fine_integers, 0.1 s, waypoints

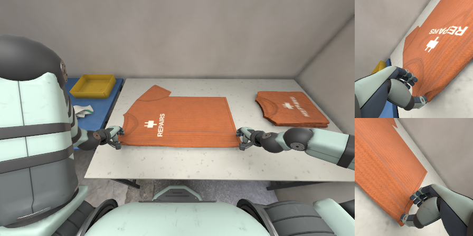R 395 -322 51, 0 0 -100, 100 -3 0, 37, tips 12 14 105, 18 64 105, 3 64 105, -10 65 103. L 401 294 53, -1 0 -100, -100 2 1, 38, tips 13 -15 104, 17 -65 105, 4 -65 105, -11 -65 102. Base. Head 0 54. Camera 127 -1 609, 59 0 -81, 0 -100 0
39501,-32228,5119,22475,21920,-58,3741,1249,1441,10453,1788,6441,10519,291,6444,10513,-1022,6466,10251,40095,29352,5303,21924,-22462,-74,3760,1251,-1451,10447,1744,-6476,10492,359,-6465,10499,-1094,-6500,10241,0,0,0,-6,9415

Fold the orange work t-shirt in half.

39871,-32312,7277,22372,21998,-62,4555,1249,1006,10453,1787,6760,10519,292,6758,10513,-1022,6804,10251,40421,29337,7507,21903,-22470,-54,4516,1249,-1097,10447,1744,-6747,10492,358,-6812,10500,-1094,-6822,10242,-35,0,0,76,9419
